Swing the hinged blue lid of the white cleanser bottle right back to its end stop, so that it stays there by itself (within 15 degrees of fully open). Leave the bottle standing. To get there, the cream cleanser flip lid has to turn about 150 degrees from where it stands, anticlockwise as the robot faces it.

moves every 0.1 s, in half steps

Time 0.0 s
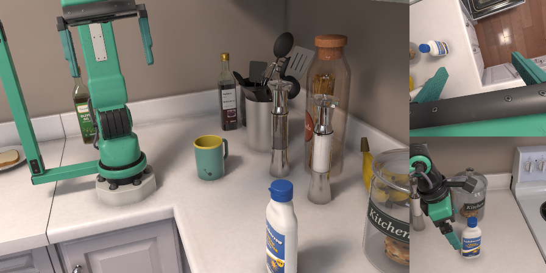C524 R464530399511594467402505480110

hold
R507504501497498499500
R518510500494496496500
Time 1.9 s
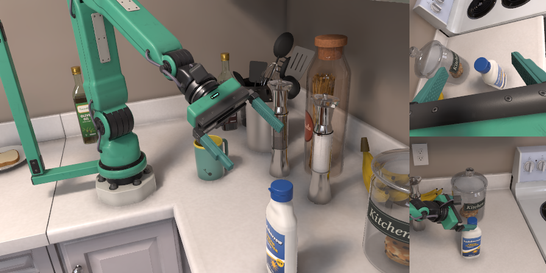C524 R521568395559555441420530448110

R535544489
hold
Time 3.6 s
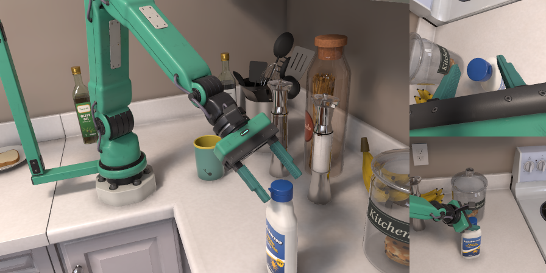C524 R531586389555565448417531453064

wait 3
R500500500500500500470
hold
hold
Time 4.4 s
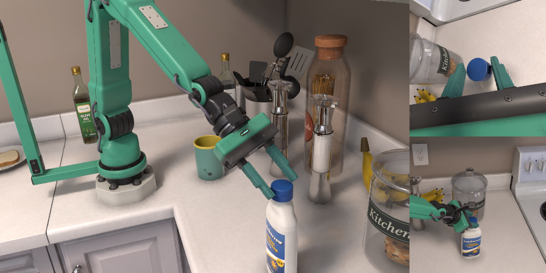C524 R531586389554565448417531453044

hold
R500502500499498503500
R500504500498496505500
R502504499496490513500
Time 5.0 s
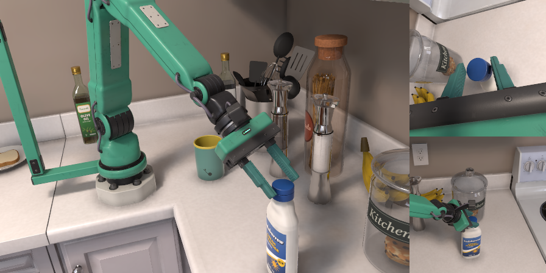C524 R532586389554567449418527449044

R500500500489470532500
R500502500492474529500
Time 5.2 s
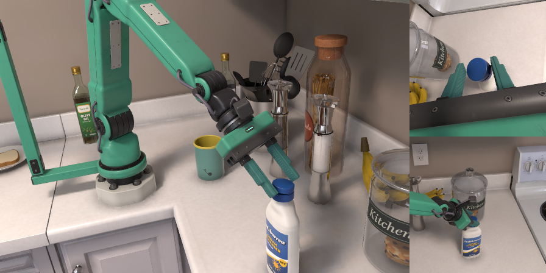C524 R532585389552570451420518442043

hold
R498504501
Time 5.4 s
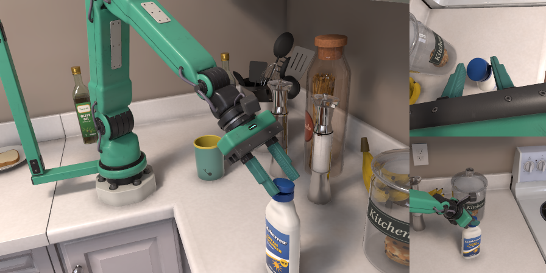C524 R533585389550572452423512437043

hold
R498506501499498503500
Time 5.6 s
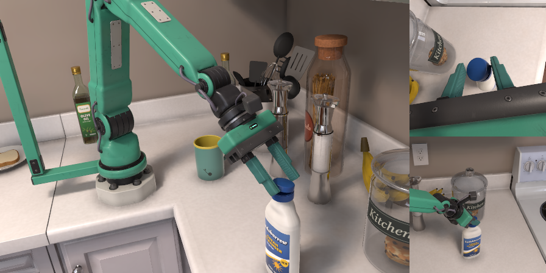C524 R533585389550572452424511437043

hold
hold
hold
R500500500500500500500
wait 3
R500500500500500500514
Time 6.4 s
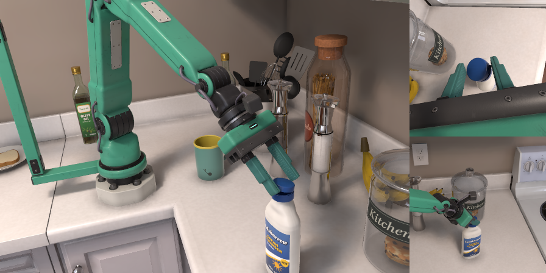C524 R533585389550572452424511436043

hold
hold
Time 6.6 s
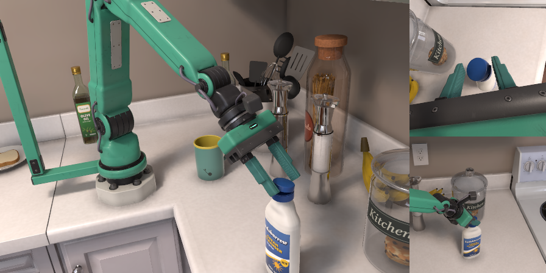C524 R533585389550572452424511436047

hold
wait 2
R497502504496500497500
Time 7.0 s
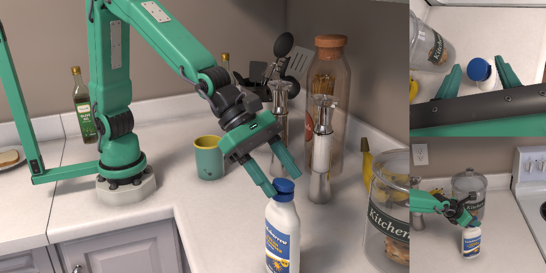C524 R533585389550572452424511436057

R492510515490498489500
R487516527482498482500
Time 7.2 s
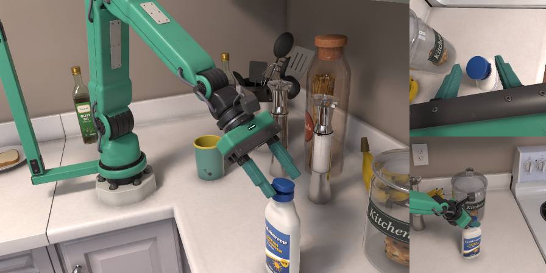C524 R532585390551571451424511436057

R483518533477496476500
R488516533478496478500
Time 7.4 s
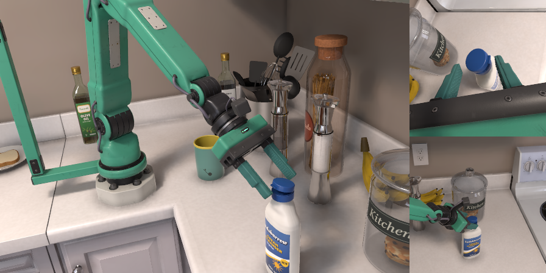C524 R531587393557563447426512434057

R497508526485496483500
R507500519
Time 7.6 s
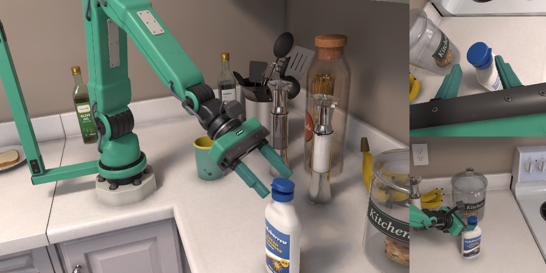C524 R530588395560558445427513433057

R510490511
R511484508499498498500
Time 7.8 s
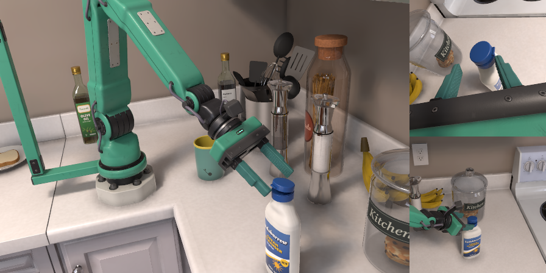C524 R531587396561557445427513433057

R513478507500496500500
R518474509
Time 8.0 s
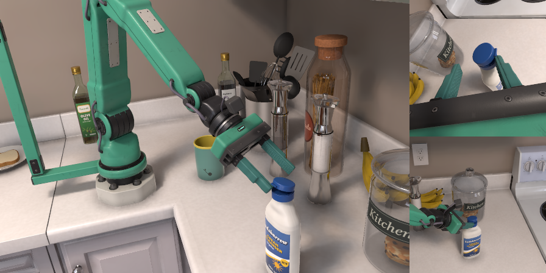C524 R532585396562557446428513432057

R523470511500494500500
R529468512500494500500
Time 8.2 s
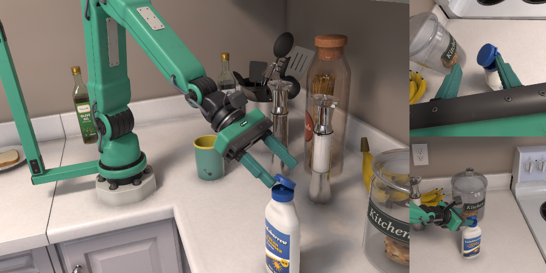C524 R534583397562557446429513431057

R535468512500492500500
R538472510500492500500
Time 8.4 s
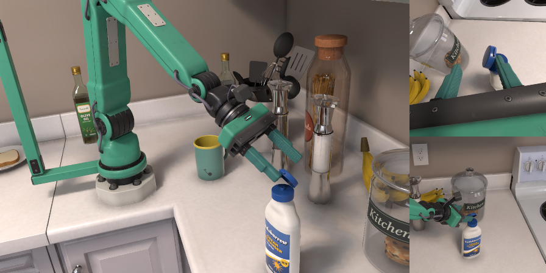C524 R536581398563557447430513430057

R545476509500492500500
R547482510500492500500
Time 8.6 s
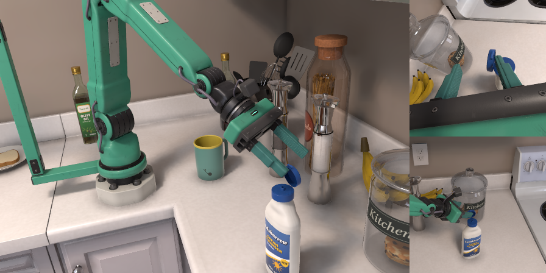C524 R540579398564557449432513428057

R547490508500492500500
R539500507
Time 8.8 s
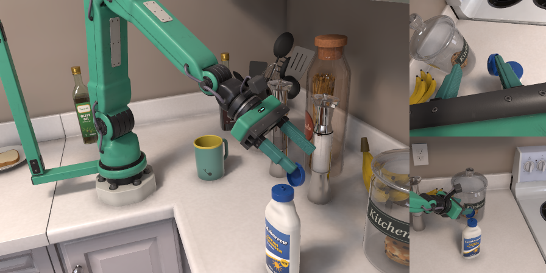C524 R543578399565557450433513427057

R530510507500496500500
R521514507500496500500
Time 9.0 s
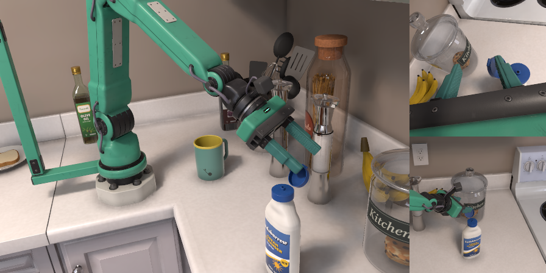C524 R546579399566557451434513426057

R513512504
R509510504
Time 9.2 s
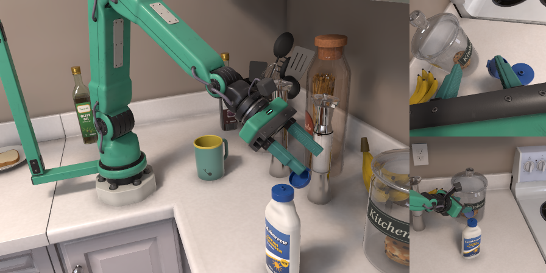C524 R547580400566557451434513426057

R504506503
hold
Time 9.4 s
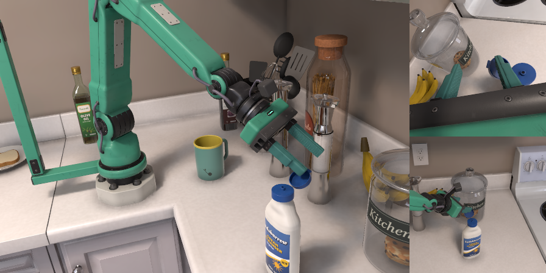C524 R547580400566557451435513425057

hold
hold
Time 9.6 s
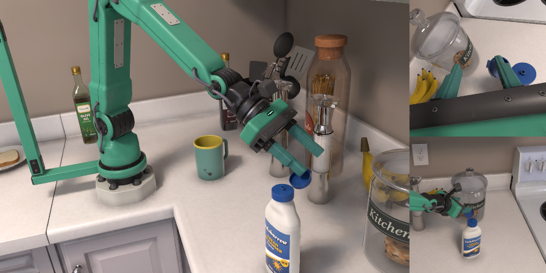C524 R547580400566557451435513425057

R492484502500502500540
R481464503500502500540
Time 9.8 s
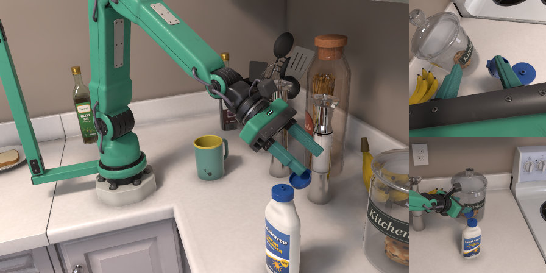C524 R547580400566557452435513425057

R458442510500504500540
R437430516500506500536
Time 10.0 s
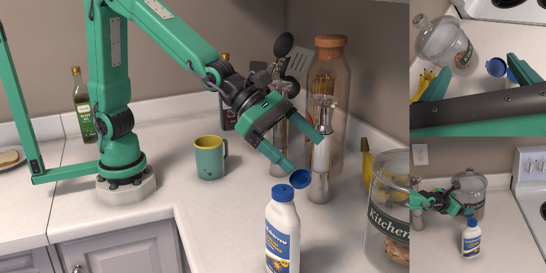C524 R543575401566557451434513426097

R417428526500506500500
R406434532500508500500
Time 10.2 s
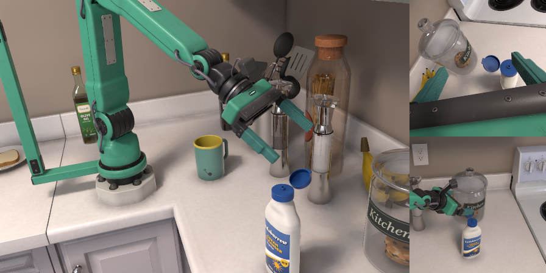C524 R537569403565557450433513427110

R413448532
R427462528500506500500
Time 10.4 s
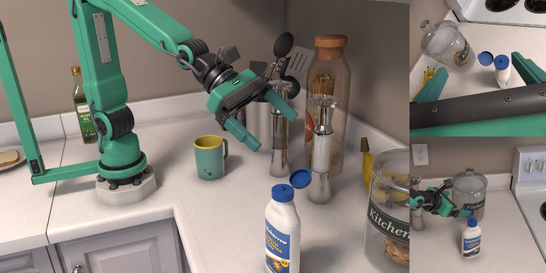C524 R530565405564557448431513428110

R454478519
hold
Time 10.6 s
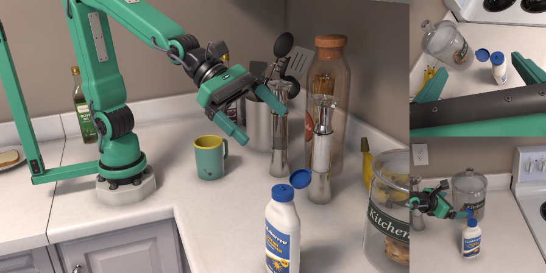C524 R526563407564557448431513429110

R490496503
hold
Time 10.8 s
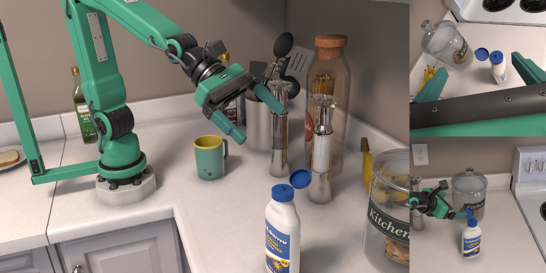C524 R526563407564557448430513429110

hold
hold
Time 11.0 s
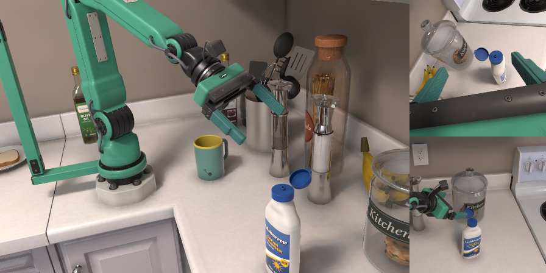C524 R526563407564557448430513429110

R500500500
hold
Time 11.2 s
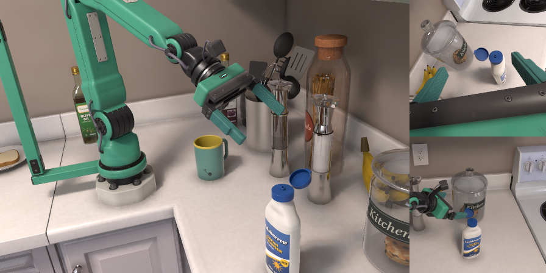C524 R526563407564557448430513429110

hold
hold
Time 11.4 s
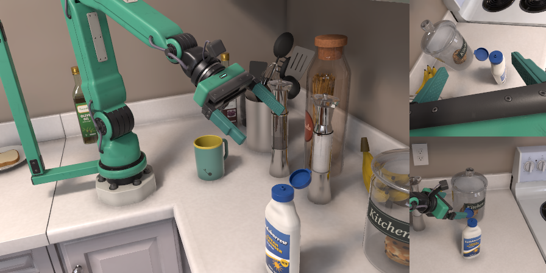C524 R526563407564557448430513429110

hold
hold
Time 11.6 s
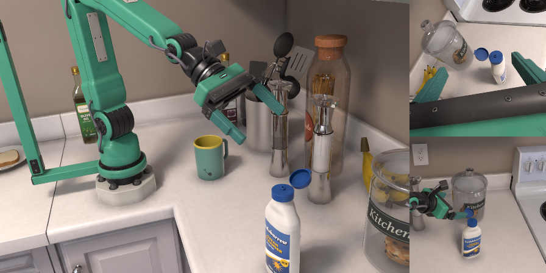C524 R526563407564557448430513429110

done
